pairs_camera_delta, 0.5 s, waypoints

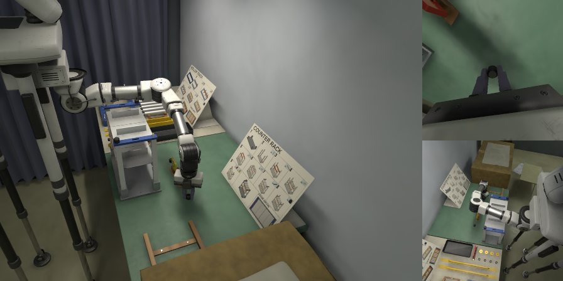R -95 234 1185, -5 84 54, 99 11 -8, 21. Base. Camera 908, 6 -84 -55

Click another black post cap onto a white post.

position x=-50 y=-172 z=-70 rotation rx=-0.7 ry=+12.6 rz=+9.0 grip=-21 | base forward=+0 left=+0 turn_left=+0.0
